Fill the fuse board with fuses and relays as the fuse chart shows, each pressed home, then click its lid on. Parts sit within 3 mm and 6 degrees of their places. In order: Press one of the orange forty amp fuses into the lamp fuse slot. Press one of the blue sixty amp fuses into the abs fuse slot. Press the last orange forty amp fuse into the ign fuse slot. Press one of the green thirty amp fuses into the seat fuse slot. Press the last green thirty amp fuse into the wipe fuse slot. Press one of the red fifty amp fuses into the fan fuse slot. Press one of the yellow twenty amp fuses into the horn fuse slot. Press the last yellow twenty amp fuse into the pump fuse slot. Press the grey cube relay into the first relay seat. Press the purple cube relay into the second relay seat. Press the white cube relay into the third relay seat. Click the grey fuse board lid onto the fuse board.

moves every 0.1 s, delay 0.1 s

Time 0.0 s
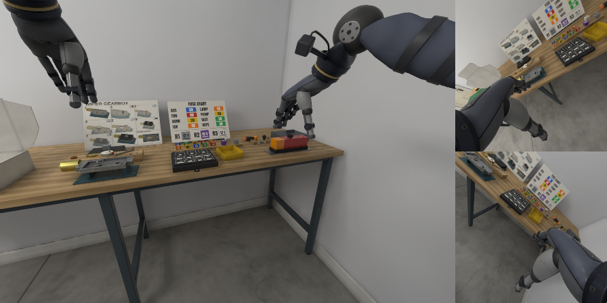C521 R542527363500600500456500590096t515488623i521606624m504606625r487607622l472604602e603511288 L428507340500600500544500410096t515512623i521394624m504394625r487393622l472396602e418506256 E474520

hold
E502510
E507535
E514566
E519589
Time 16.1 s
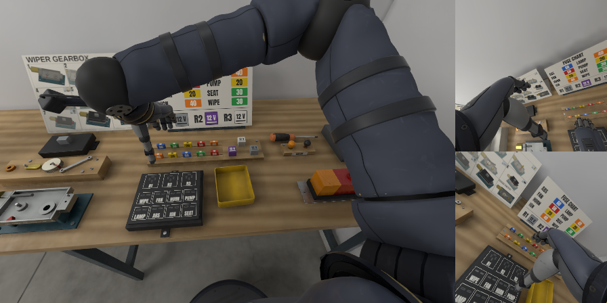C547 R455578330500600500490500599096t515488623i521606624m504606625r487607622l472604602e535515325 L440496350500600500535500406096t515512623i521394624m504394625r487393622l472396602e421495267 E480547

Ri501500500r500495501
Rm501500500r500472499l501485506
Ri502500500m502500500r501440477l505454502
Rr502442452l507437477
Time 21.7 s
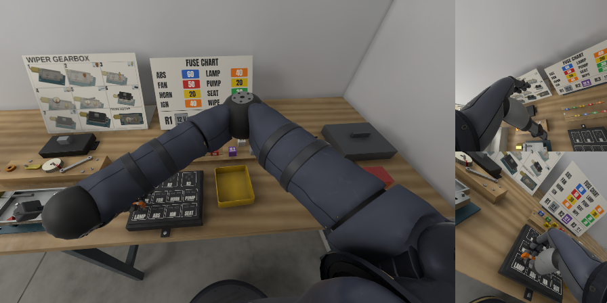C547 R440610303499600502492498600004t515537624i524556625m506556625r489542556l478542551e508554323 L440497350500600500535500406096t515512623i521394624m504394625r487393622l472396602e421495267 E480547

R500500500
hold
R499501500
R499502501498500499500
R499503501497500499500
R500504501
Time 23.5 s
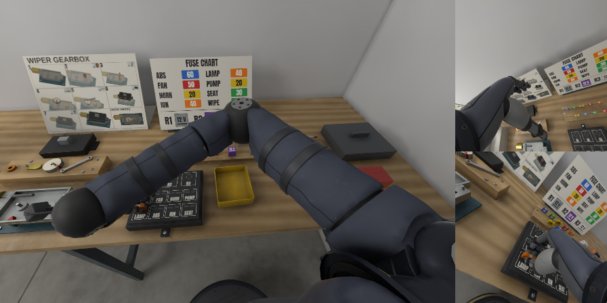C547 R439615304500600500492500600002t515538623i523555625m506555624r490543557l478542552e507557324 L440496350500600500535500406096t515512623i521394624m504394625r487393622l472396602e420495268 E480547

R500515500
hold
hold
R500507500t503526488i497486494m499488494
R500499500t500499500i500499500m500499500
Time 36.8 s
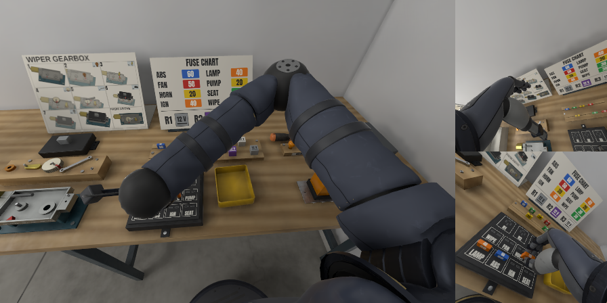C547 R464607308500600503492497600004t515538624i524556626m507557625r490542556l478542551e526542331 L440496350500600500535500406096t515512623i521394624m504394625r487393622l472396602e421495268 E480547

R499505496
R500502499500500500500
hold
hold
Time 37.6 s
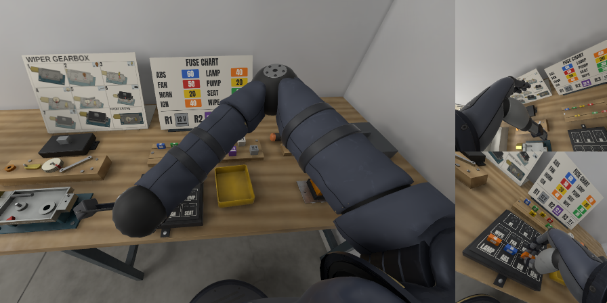C547 R462610305498600504493496600004t515538624i524556626m507557625r490542556l478542551e522544330 L440496350500600500535500406096t515512623i521394624m504394625r487393622l472396602e421495268 E480547

R500505500
R500505500
R500505500
hold
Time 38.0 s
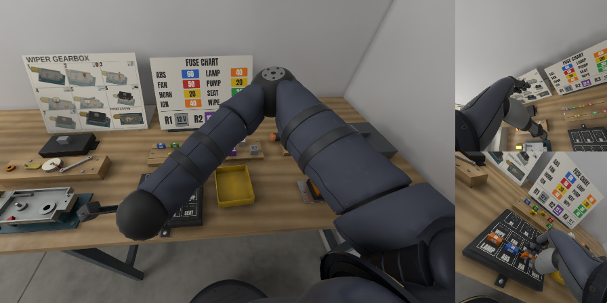C547 R462612305497600505493495600004t515538624i524556626m507557625r490542556l478542551e522545330 L440496350500600500535500406096t515512623i521394624m504394625r487393622l472396602e421495268 E480547

hold
hold
Rt503523491i498488495m498489495r500501500
R500503500t506537480i496481491m498481490r500501501l501499501
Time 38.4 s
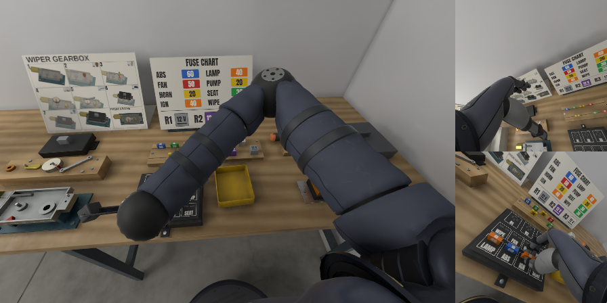C547 R462612305497600505493495600004t515538624i524556626m507557625r490542556l478542551e522545330 L440496350500600500535500406096t515512623i521394624m504394625r487393622l472396602e421495268 E480547

R500507500t508546469i494475486m498476485r500501500
R500512500t508547468
R500516500l500501499
R500518501
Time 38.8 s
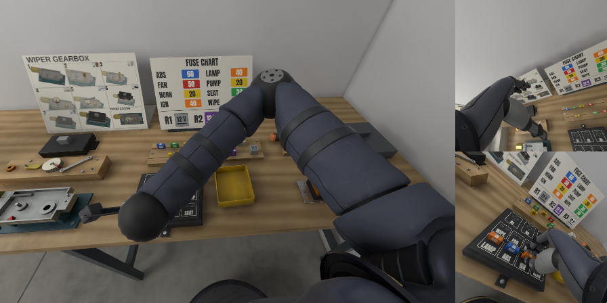C547 R462613305497600505493495600002t515539624i524556625m506556625r490543557l479541552e522546330 L440496350500600500535500406096t515512623i521394624m504394625r487393622l472396602e421495268 E480547

R500515501i494475487r500500499
R500515501
hold
hold
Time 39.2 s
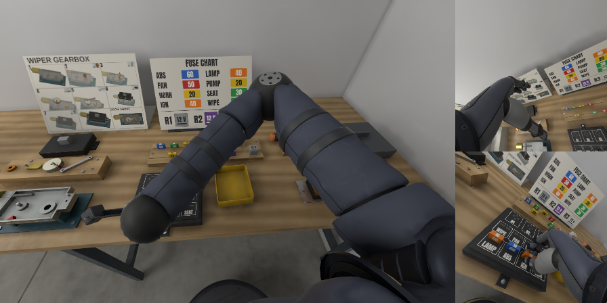C547 R462615306496600506493494600002t515539623i524556625m506556624r490543556l478542551e521547331 L440496350500600500535500406096t515512623i521394624m504394625r487393622l472396602e420495268 E480547

R501507501t506537479i496481491m499481490
R501499501t502514495i499493497m500493497
R500491501t500499500i499501500m500501500e502491500
R500484503t499498500i499502500m499502500
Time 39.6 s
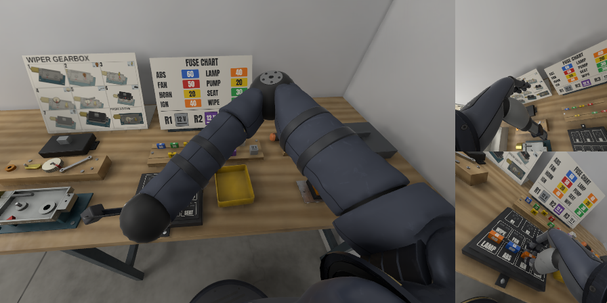C547 R462614305497600505493495600003t516538624i526556625m506556625r490543556l478542551e522547330 L440496350500600500535500406096t515512623i521394624m504394625r487393622l472396602e421495268 E480547

R504480516t499499499i500503500m499503499
R509483532t500499499i500505500m500504500
R512492545499500500500t500491500i499509500m500509500r500498504l500498504
R514498553498500499500m501507501r500499504l500499503e542495508
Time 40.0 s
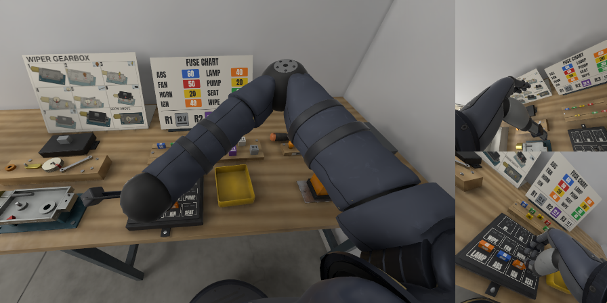C547 R464607312497600504493495600009t515535624i524559625m505559624r490543556l478542551e529542332 L440496350500600500535500406096t515512623i521394624m504394625r487393622l472396602e421495268 E480547

R514500555i500505500r500498507l501498506e541496506
R514500554499499499500t500498500l500500503e539498504
R514501554498499499500m500501500r500500503l500500503e535501502
R514502553r500500502l500500502e529503501
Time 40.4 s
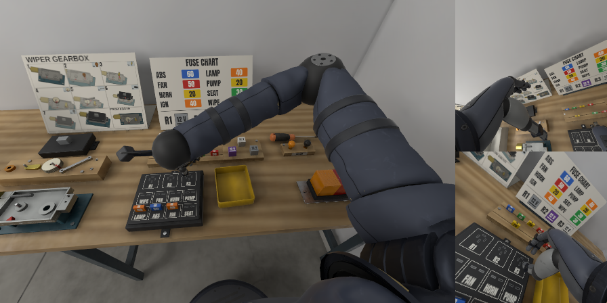C547 R470607334499600502492498600024t515527624i524567625m506566625r490540563l478540556e546541335 L440497350500600500535500406096t515512623i521394624m504394625r487393622l472396602e421495267 E480547

R512506546r500500502e520504500
R510509536500500499500
R506510522r500500502l501500501
R503510510
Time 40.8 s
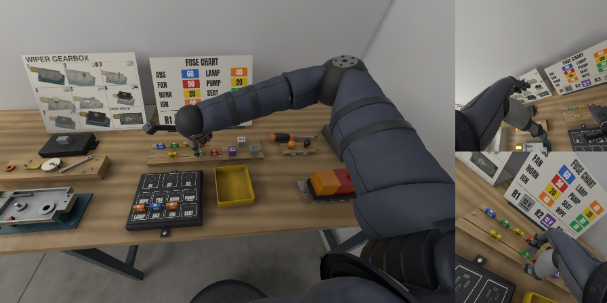C547 R475609354500600500492500600025t515527624i524567625m506567625r490540565l478540558e556542335 L440496350500600500535500406096t515512623i521394624m504394625r487393622l472396602e421495267 E480547

R500507503
Rl500499501
hold
hold
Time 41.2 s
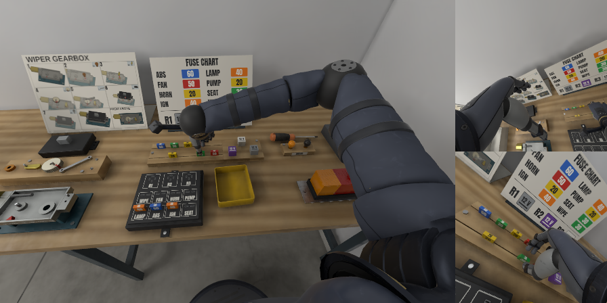C547 R476612357500600500492500600025t515527624i524567625m506567625r490540566l479539560e556544335 L440496350500600500535500406096t515512623i521394624m504394625r487393622l472396602e421495267 E480547

hold
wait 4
R500505500500499500500t500504500i500496500m500495500
R500511500
R500513500i500496500m500495500
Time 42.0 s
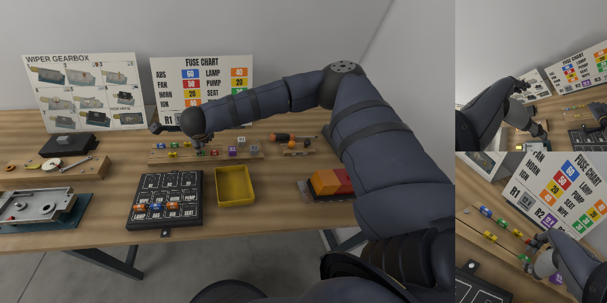C547 R475613357500600500491500600021t515528624i524565625m506564625r490540566l478539560e556544335 L440496350500600500535500406096t515512623i521394624m504394625r487393622l472396602e421495268 E480547

R500511500t500503500i500496500m500495500
R500506500t500503500i500496500m500495500
Ri500496500m500495500
Rt500503500i500495500m500495500
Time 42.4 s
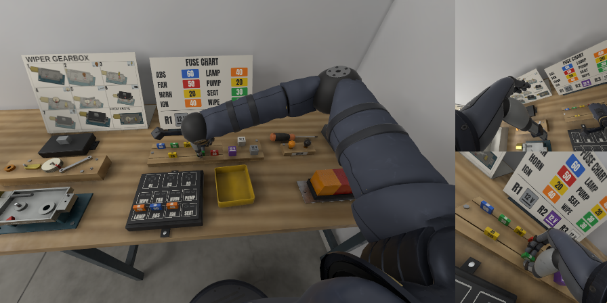C547 R475617357500600500491500600012t515532624i524560625m506558625r490540566l478539560e556547335 L440496350500600500535500406096t515512623i521394624m504394625r487393622l472396602e421495267 E480547

Rt500503500i500495500m500495500
Rt500503500i500495500m500497500
Rt500499500i500495500m500500499
Rt501506498i499498499m500496498r500500499l500500499
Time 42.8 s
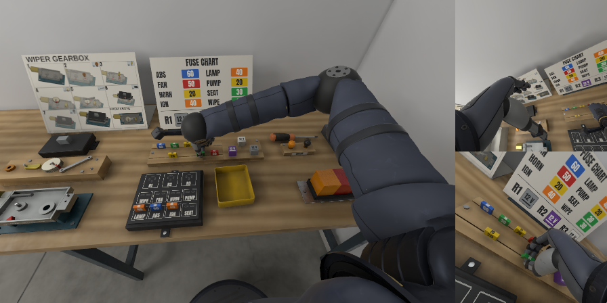C547 R475617357500600500491500600007t515533624i524555626m506555626r490540566l478539560e556547335 L440496350500600500535500406096t515512623i521394624m504394625r487393622l472396602e421495267 E480547

Rt501514495i498495497m499493496r500500497l501500497
R501497499t502520493i498493496m499490496
R501491499t502518494m499491496r500500497l501501497
R500481497i498492497r500500497l501501497
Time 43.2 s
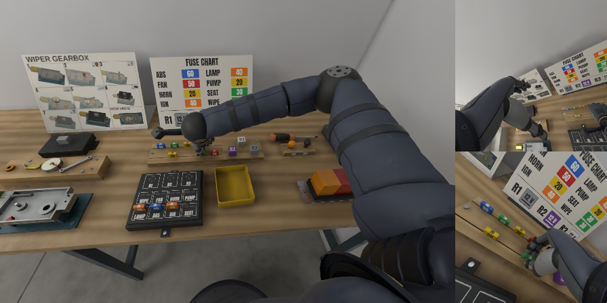C547 R476616357500600500491500600004t515536624i524555625m506555625r490540564l479539557e556546335 L440496350500600500535500406096t515512623i521394624m504394625r487393622l472396602e421495267 E480547

R499475492r500500497e501483498
R498480479t502516494r500500497l500500498
R498489465
R497496455501500500500r500501497l500500498
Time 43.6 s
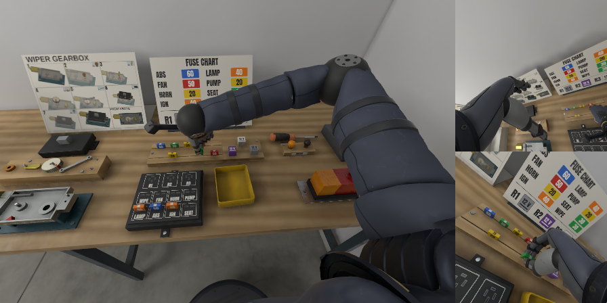C547 R475608351500600500491500600004t515536624i523555625m506554626r490540560l479540554e556541335 L440496350500600500535500406096t515512623i521394624m504394625r487393622l472396602e421495268 E480547

R497499451e483497500
R497500449e479497500
R497500448501501500500r500501498l500501499e475498500
R497500449e471502499
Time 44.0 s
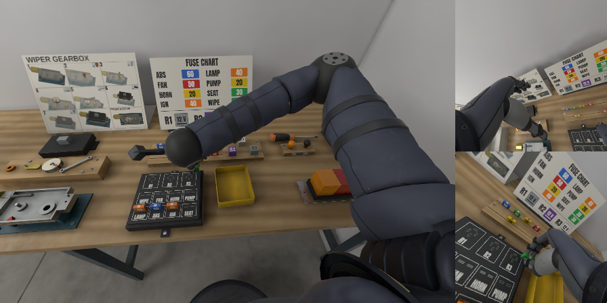C547 R474608330500600502491498600004t515536623i523555625m506554626r490541558l479540552e550540335 L440497350500600500535500406096t515512623i521394624m504394625r487393622l472396602e421495267 E480547

R498501452e469502497
R498502458r499501499l500501499e470502496
R498503466
R499504478
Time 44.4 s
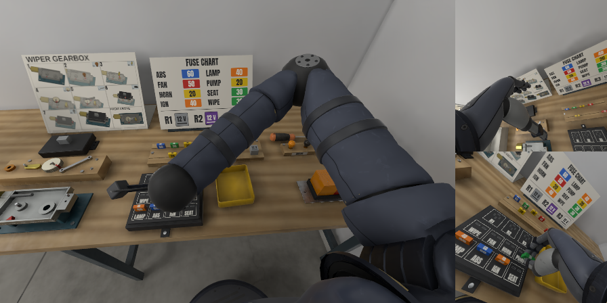C547 R473608310500600503492497600004t515536623i523555625m506554626r490542556l478541551e537541334 L440496350500600500535500406096t515512623i521394624m504394625r487393622l472396602e421495268 E480547

R500505488t501515495
R500503495
R500501499
hold
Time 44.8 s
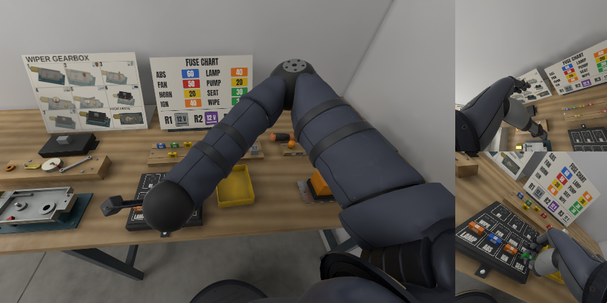C547 R473609306500600502492498600004t515536624i523555625m506554625r490543556l478542551e531542333 L440496350500600500535500406096t515512623i521394624m504394625r487393622l472396602e421495267 E480547

hold
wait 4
R499502502498497498500
R498503503496495496500
R499504502496496497500
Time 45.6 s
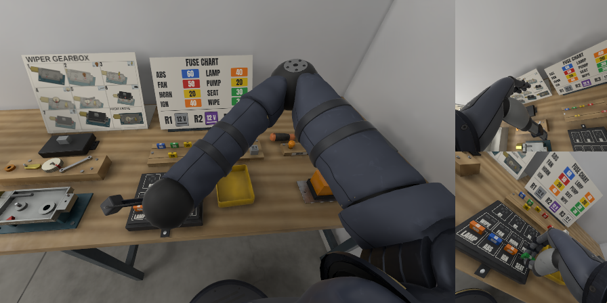C547 R473610306502600500489500599004t515536624i523555625m506554625r490543556l478542551e532542333 L440496350500600500535500406096t515512623i521394624m504394625r487393622l472396602e421495268 E480547

R500505501
R500506500
R500506499
hold
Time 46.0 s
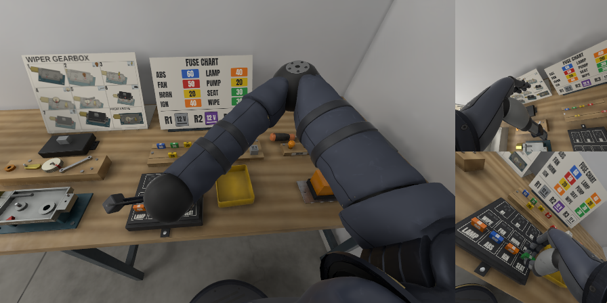C547 R473611307504600498487502599004t515536624i523555625m506554625r490543556l478542551e533543333 L440496350500600500535500406096t515512623i521394624m504394625r487393622l472396602e421495268 E480547

R500504500t500515495
hold
hold
Rt501520492i498489496m500489494
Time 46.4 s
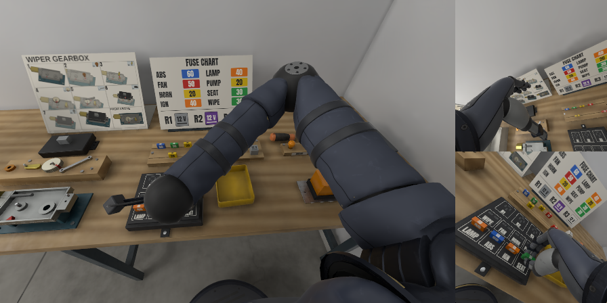C547 R473612307504600498487503599004t515536624i523555625m506554625r490543556l478542551e533544333 L440496350500600500535500406096t515512623i521394624m504394625r487393622l472396602e421495268 E480547

R500503500t504535482i496482491m499481489r500500501l500500501
R500508500t506545472i495476487m498476484
R500512499t506545471
R500516499t506546470i491480489m498478485r500501499l501500500
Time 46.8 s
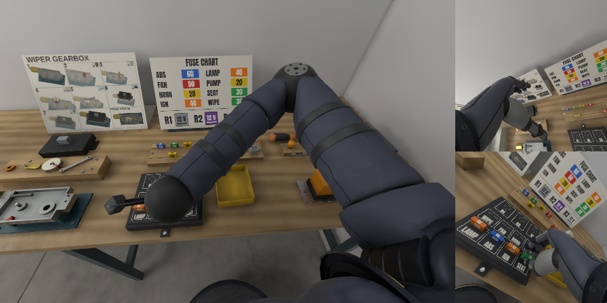C547 R472613307503600498487502599002t515536624i526553625m506553625r490542557l478542552e533544334 L440496350500600500535500406096t515512623i521394624m504394625r487393622l472396602e421495268 E480547

R501519500t508545470i493477487
R501515500
R501515500
hold
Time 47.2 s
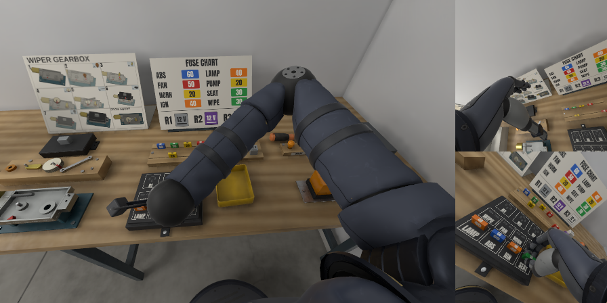C547 R472614307503600499487501599002t514536623i524553624m506552624r490543556l478542551e532546334 L440496350500600500535500406096t515512623i521394624m504394625r487393622l472396602e420495268 E480547

hold
R500507500t506537482i496483492m499483491e497498499
R500499500t502514496i498494498m500494498e500495500
R500491500t500499500i501501500m500501500e500493499
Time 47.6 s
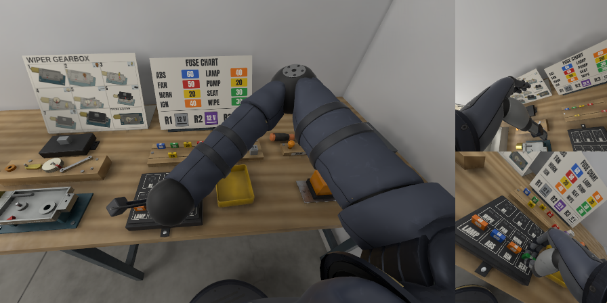C547 R472614307503600498487502599003t514535623i520553624m506552624r490543556l478542551e533545334 L440496350500600500535500406096t515512623i521394624m504394625r487393622l472396602e421495268 E480547

R500483502t500498500i504502500m500502500
R495480514t499498499i502503500m500503499
R489484529t500498499i501504500m500504500
R484492543500501501500t500494500i500510500m500511500r500498503l500498504
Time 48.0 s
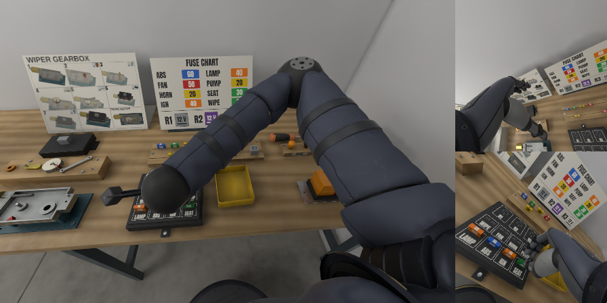C547 R471608311504600498487502599008t514532623i524556624m506555624r490543556l478542551e535542334 L440496350500600500535500406096t515512623i521394624m504394625r487393622l472396602e421495268 E480547

R481498551501501501500i500509501m500510501r500499503l500499503e510497501
R481501553501502501500t501497501i500507501m500508501r500498506l500499504
R481499552501502502500r500500504l500500503
R481500552501502502500r500500504l500500503
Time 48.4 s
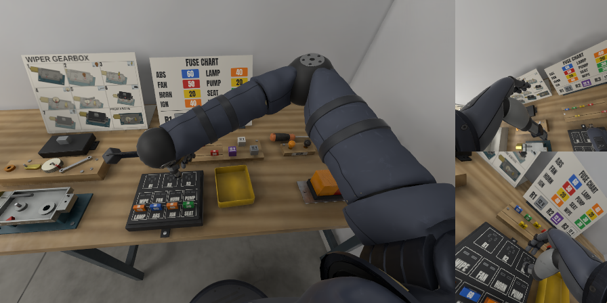C547 R463607332503600498489502599024t515527624i524566625m506566625r490541561l478540555e539540334 L440496350500600500535500406096t515512623i521394624m504394625r487393622l472396602e421495267 E480547

R481501552i500501500r500500502e495505500
R480502552501501502500r500500502e490504499
R480503551502501502500l501500501e487505498
R483507544r500500502
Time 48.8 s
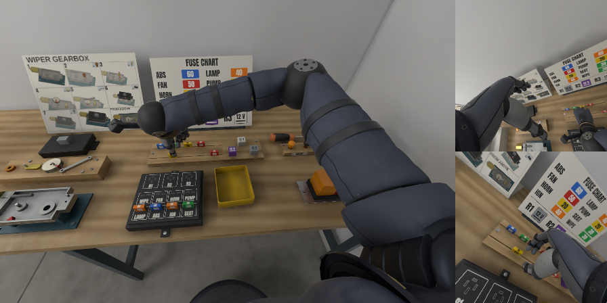C547 R455607354501600499491501600024t515527624i524567625m506566625r490541564l478540558e537543334 L440496350500600500535500406096t515512623i521394624m504394625r487393622l472396602e421495267 E480547

R487510534501501501500r500499501
R492511521r500499501l500499501
R495510510
R498506503
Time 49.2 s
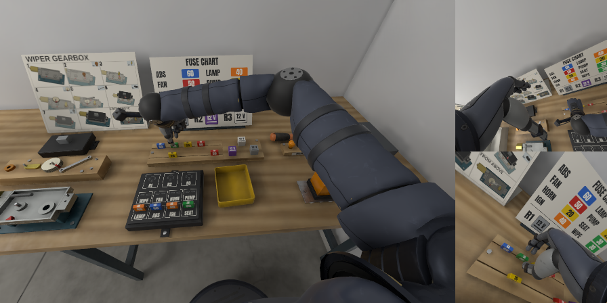C547 R450610367500600500492500600025t515527624i524567625m506566625r490540566l478540559e532546333 L440496350500600500535500406096t515512623i521394624m504394625r487393622l472396602e422495267 E480547

hold
R500500499
hold
R500501500t500504500i500496500m500496500
R500506500t500505500i500495500
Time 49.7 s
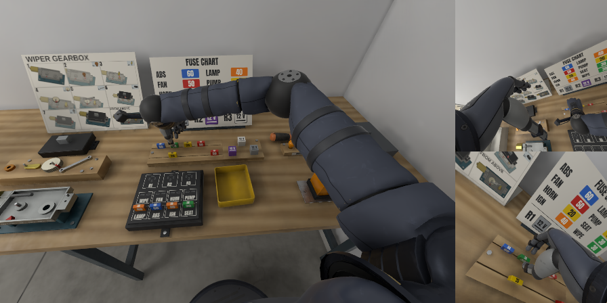C547 R450612368500600500492500600025t515527624i524567625m506566625r490540566l478539559e531548333 L440496350500600500535500406096t515512623i521394624m504394625r487393622l472396602e421495268 E480547

R500511500i500495500m500495500
R500513500t500504500i500495500m500495500
R500511500t500504500i500495500m500495500
R500506500t500504500i499495500m500495500
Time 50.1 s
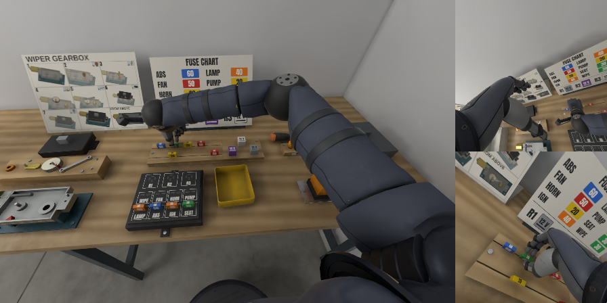C547 R450615368500600500492500600014t515532624i524561625m506561625r490540566l478539559e531550333 L440496350500600500535500406096t515512623i521394624m504394625r487393622l472396602e421495268 E480547

R500502500t500504500i499494500m500495500
Rt500504500i500494500m500495500
Rt500503499i500498499m500499499
Rt501510497i499496498m500497498r500500498l501500499
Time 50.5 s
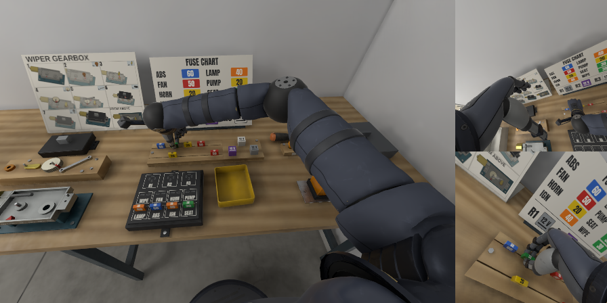C547 R450617368500600500492500600006t515535625i524556626m506556626r490540566l478539559e531551333 L440496350500600500535500406096t515512623i521394624m504394625r487393622l472396602e421495268 E480547

Rt501517493i498493496m500494496r500500497l501500497
Rt502519493i498491496m500492496
R500499499m499491496r500500497l501500497
R500495499i498490497r500500497
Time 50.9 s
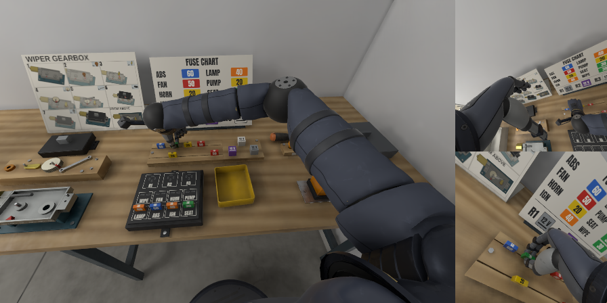C547 R450617368500600500492500600004t515537624i524556625m507556625r490540563l479539557e531551333 L440496350500600500535500406096t515512623i521394624m504394625r487393622l472396602e421495267 E480547

R500489499l501501498
R500479498r500500497l500500498e500487500
R498472493e500482499
R495477478r500501497l500500498e498483498
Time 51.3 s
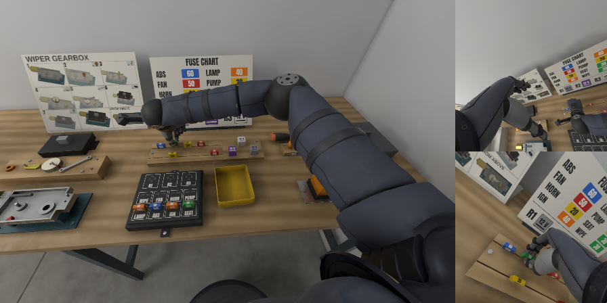C547 R450613367500600500492500600004t515537624i524555626m506556625r490540560l479540554e531548333 L440496350500600500535500406096t515512623i521394624m504394625r487393622l472396602e421495267 E480547

R493487463
R491494454
R490498449501500499500r500501499l500501499
R489500447
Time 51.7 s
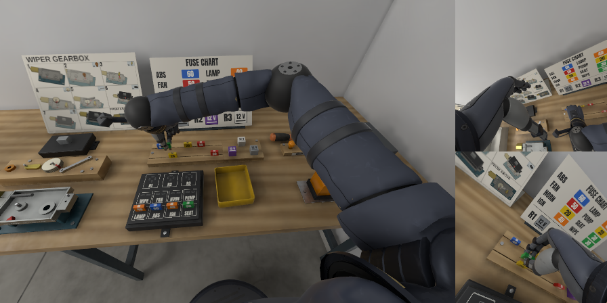C547 R447606354499600500492500600004t515537624i524555626m506556625r490541558l479540552e529543332 L440496350500600500535500406096t515512623i521394624m504394625r487393622l472396602e421495267 E480547

R489500446501500500500e478496492
R490501447r499501499l500501499e477496491
R490502449501500500500e475502490
R491504456e478515492
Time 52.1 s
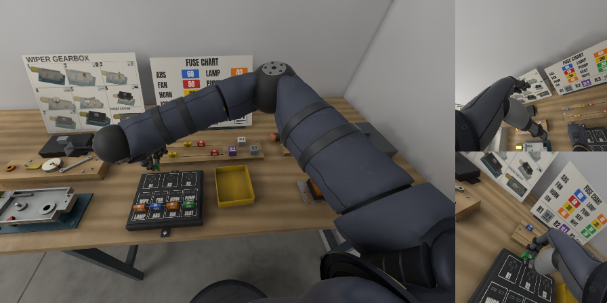C547 R443606331500600502492498600004t515537624i524555626m506556625r490542557l478541551e520542329 L440497350500600500535500406096t515512623i521394624m504394625r487393622l472396602e421495267 E480547

R493506465e483523494
R496507478e489522496
R498507489e494519498
R500505496
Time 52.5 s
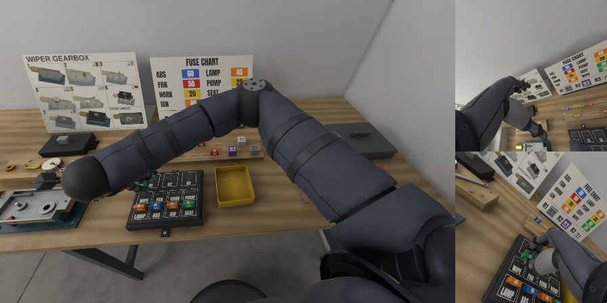C547 R440608316500600503492497600004t515537624i524555626m506556625r490542556l478542551e513549326 L440496350500600500535500406096t515512623i521394624m504394625r487393622l472396602e422495268 E480547

R500502499
hold
hold
R500501501
R500503501500499501500
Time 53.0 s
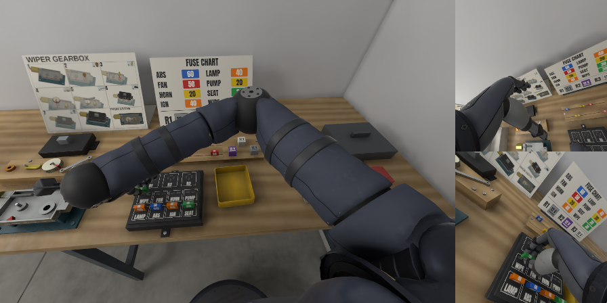C547 R439610315500600503492497600004t515537624i524555626m506556625r490542556l478542551e512552326 L440496350500600500535500406096t515512623i521394624m504394625r487393622l472396602e421495267 E480547

R500505501
R500505500e502510501
R500505500e499514499
R500506500e501513500
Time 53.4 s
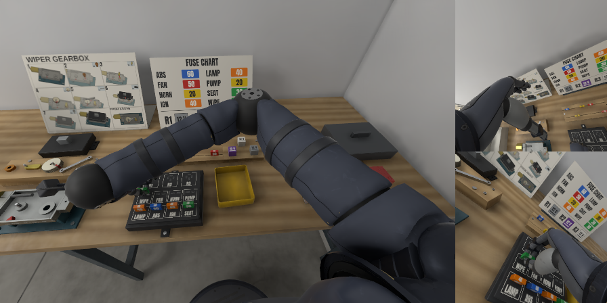C547 R439611315499600503491497600004t515537624i524555626m506555625r490542556l478542551e513554326 L440496350500600500535500406096t515512623i521394624m504394625r487393622l472396602e421495268 E480547

Re499508499
hold
R500504500
Ri497490495r500501499
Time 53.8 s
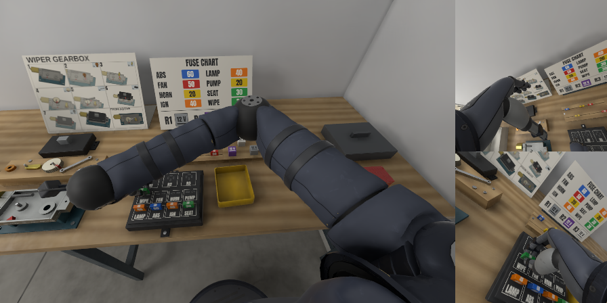C547 R439612315499600503492497600004t515537624i524555626m506555625r490542556l478542551e513558326 L440496350500600500535500406096t515512623i521394624m504394625r487393622l472396602e421495268 E480547

Rt503523491i497487494m500490495r500501500
Rt506537480i495480490m499483490r500500501l501500501
R500504500t508546470i494474486m498477486
R500508500t508547469
